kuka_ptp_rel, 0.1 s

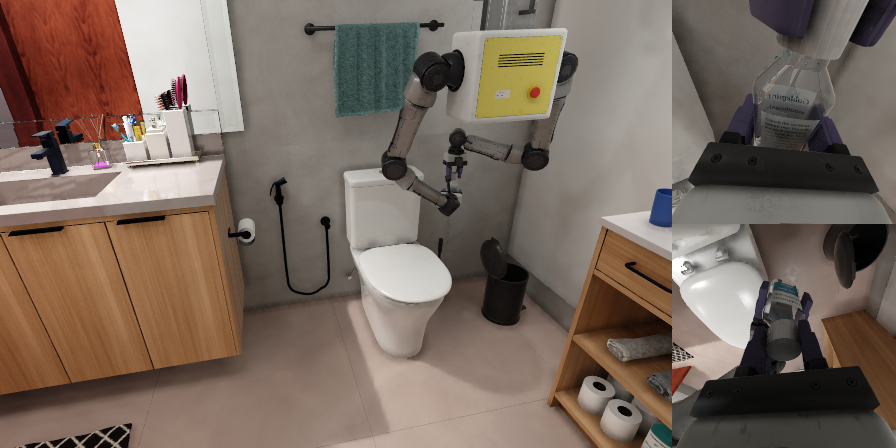R joints 13 15 -56 112 -159 106 67, 300 -29 821, -2 1 -100, -9 -100 -1, 35. L joints 21 16 -104 76 -84 -65 -53, 308 -34 727, 85 -52 -5, -52 -86 1, 60. Torso joints 430. Base. Camera -1213 801 1385, 89 -16 -44, -19 -98 -3

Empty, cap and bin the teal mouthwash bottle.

R: PTP_REL {A1 0.08, A2 0.06, A3 -0.12, A4 -0.12, A5 0.07, A6 -0.17, A7 0.08}
R: GRIP(0.5)
L: PTP_REL {A1 0.00, A2 -0.06, A3 -0.02, A4 -0.20, A5 -0.05, A6 0.00, A7 0.15}
L: GRIP(51.1)
SET_torso({t1 -9.3})
